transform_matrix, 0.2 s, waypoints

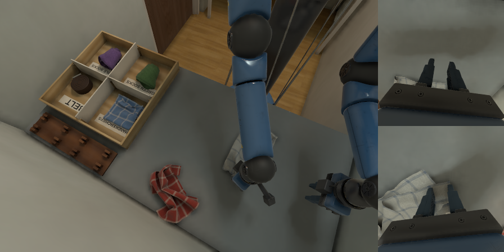R 515 105 16, 0 0 -100, 95 -31 0, 31. L 461 308 91, 0 -9 -100, 100 0 0, 31. Base. Camera 664 9 731, -30 -22 -93, -50 86 -4
right matrix: 0.307 0.952 0.000 0.515 0.952 -0.307 0.002 0.105 0.002 -0.001 -1.000 0.016; gripper: 0.031
left matrix: -0.004 1.000 -0.002 0.461 0.996 0.004 -0.088 0.308 -0.088 -0.002 -0.996 0.091; gripper: 0.031
base: 0.000 0.000 0.000

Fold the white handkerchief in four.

right matrix: 0.307 0.952 0.000 0.515 0.952 -0.307 0.002 0.105 0.002 -0.001 -1.000 0.013
